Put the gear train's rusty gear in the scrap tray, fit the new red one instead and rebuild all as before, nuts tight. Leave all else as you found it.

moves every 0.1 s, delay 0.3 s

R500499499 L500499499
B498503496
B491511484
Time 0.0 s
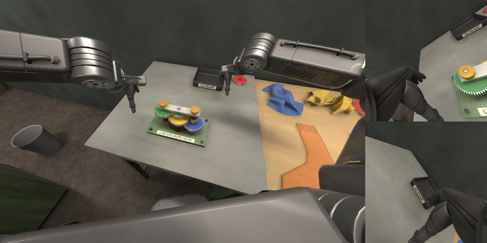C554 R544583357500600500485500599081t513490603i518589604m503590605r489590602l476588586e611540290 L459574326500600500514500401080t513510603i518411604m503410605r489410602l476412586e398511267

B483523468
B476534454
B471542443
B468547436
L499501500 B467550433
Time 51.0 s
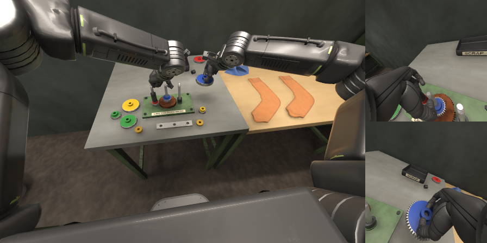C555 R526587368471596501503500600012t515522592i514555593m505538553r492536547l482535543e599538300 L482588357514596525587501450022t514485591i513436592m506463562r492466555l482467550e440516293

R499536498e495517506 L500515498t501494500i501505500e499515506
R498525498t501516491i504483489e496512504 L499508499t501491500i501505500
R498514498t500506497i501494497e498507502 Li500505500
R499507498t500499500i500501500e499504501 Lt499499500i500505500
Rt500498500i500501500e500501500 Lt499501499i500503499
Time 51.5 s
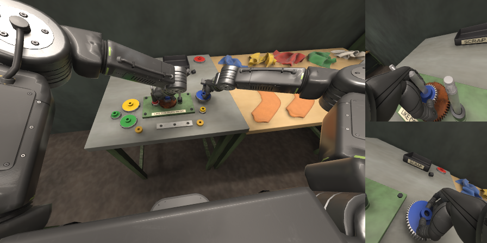C555 R527609368471596501503500600012t515522592i514555593m505538553r492536547l482535543e598547302 L482600357514596525587500450018t514482591i514440592m506463562r492466555l482467550e441523296

Rt500497500i500502500 Lt499493497i502510495m500500498r500500498l500500498
Rt499497500i499502500 L499502499t500484493i503516491m500500497
Rt499494500i499508500m500500501r500499501l500500501 Lt501482493i503516491r500500497l501500498
Rt498491500i498511500m500499505r500498503l501498502 Lt501480492i504519490m500500497l501499498
Rt498491500i499511500m500500505r500499505l500499504 Lt501480492i504520490r500500498
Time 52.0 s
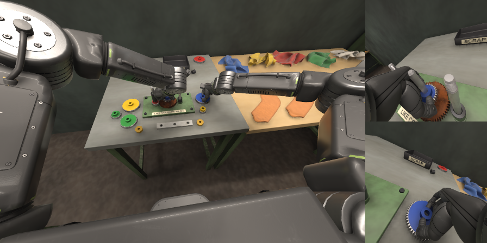C554 R527611369471596501503499600014t515520591i514556592m505538553r492536547l482535543e598547303 L483600357514596525587500450013t515479589i515444590m506463561r492466554l482467549e442523297

Rt498493500i499508500m500500505r500499504 Lm500500497r500500498l500500498
Rt499498500i500502500m500500506r500500506l500500505 L499496499t501482492i504519490r500500498l500500498
Rt500503500i501495499m500499504r500500504 L499486499t501483493i504518491m500500498r500500498
Rt500510499i502487497m500499500r500501500l501500501 L499469499i503517491m500500498r500500498l500500498
Rt501515497i503484495m500500497r500500497l501500498 L499450499t500488495i502513494m500500498r500499498e495473488
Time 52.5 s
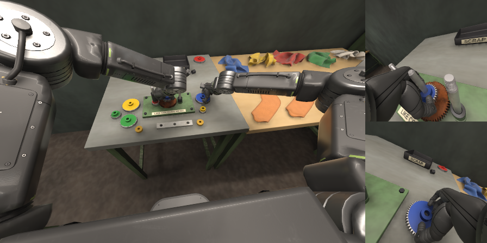C554 R527611369471596501503499600028t513512590i513568591m505537559r492534552l482533546e598547303 L482600357514596525587500450012t515478590i515444591m506463557r492466551l482467546e441523297

R499494499500502500500t501515496i502486495m500500497 L499438499t500493497i501508496m500500498r500499498l500499498e500462481
R499481499500505500500t500495501i498508503m500500502r500500502l500500502 L499431500t502493497m500499498e503459478
R496463498501509500500t500492501i498510503r500500502l500500501 L490438496500503500500t502490496i501510495r500499499e492462475
R490448495501513500500t500491501i498511503m500500503l500500501 L473452490500509500500t502489495i502511494e471470474
R480442493500515500500t499496501i499504501r500500501l500500501 L455475486500515500500t502487494i502513493l500499500e449481474
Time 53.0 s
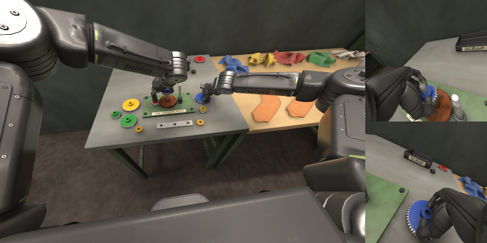C555 R526610368471596501505500600013t514521589i515556589m505536559r492534553l482533548e598547302 L482581357514596525587500450012t514478591i515444592m506463553r492466548l482466543e441511291

R469442491500517500500t499500500i500499500 L442496483500519500500t501486493i502514492r499499499e435493473
R459449489500517500500 L436511482500521499500t501485493
R451457486500517500500e452463517 L436518480500522499500e420523471
R445465484500516500500t500501500e440453514 L436520480500522500500e415541469
R440471483500516500500e430447509 L436521479500522500500e418551463
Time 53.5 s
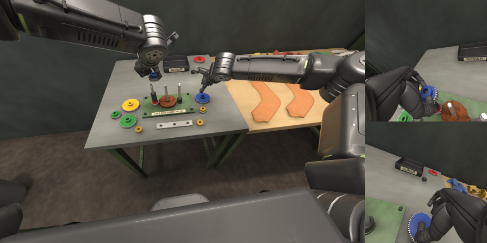C554 R520590367471595508524500597024t513514591i513565592m505536562r492534555l482533550e591536305 L468571353518596523577501436012t515478591i514444592m506462553r491464547l482465543e420504279

R438477482500515499500e423449502 L438525481500522500500e428556459
R438481482500515500500e421459497 L445531483500523500500e441557459
R448497485500513500500e431480499 L458536487500521500500e458552467
R463522490500509500500e449503505 L473538491500519501500
R480546494500505500500e467520510 L487532496500514501500
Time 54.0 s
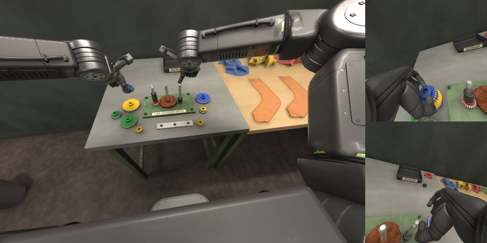C554 R496576360474596514546500589023t513515590i513564592m505536562r492534555l482533550e564516308 L442580345525596515551500414012t515478591i514444592m506462553r491464547l482465543e388524263

R493561497e479529513 L496519498
R499561498e485532513
R501555498e489530511
R501544498e491524508
R501533499e493520506 L501499499
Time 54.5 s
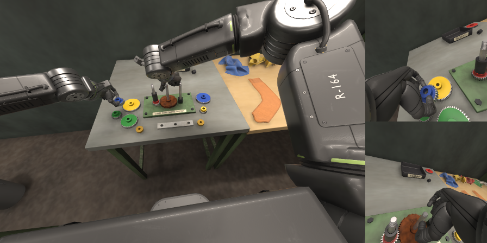C555 R483593357476596516556500583023t513515591i513564592m505536562r492534555l482533550e548522311 L432593342528596509531500405012t515478591i514444592m506462553r491464547l482465543e381534257

R501522499t501504500i501495500
R501512499
Ri501495500
Ri500495500
Rt499502501
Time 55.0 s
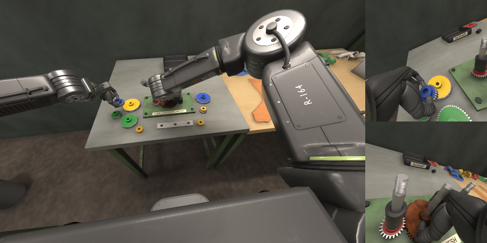C554 R483606357476596517556500583020t514516590i514562591m505536562r492534555l482533550e546529314 L432594342528596509531500405012t515478591i514444592m506462553r491464547l482465543e381534257

Rt499503501i500496501
Rt499504501i500496501
Rt499504501i500501501
Rt499501501i500500501
Rt499505499i501495498m500500499r500500499l500500499
